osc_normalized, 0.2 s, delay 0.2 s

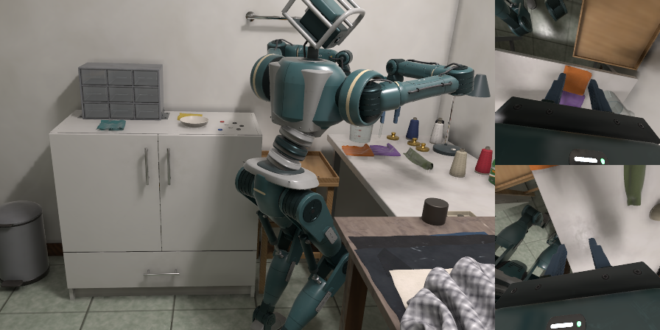R 404 -104 975, 0 -1 -100, 79 -62 0, 43. L 420 157 978, 0 0 -100, 62 79 0, 44. Base. Camera -1186 -1035 1416, 63 69 -35, 75 -66 4

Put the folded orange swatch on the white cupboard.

[0.000, 0.000, 0.000, 0.000, 0.000, 0.000, 0.22, 0.000, 0.000, 0.000, 0.000, 0.000, 0.000, 0.20, 0.148, -0.048, 0.000]
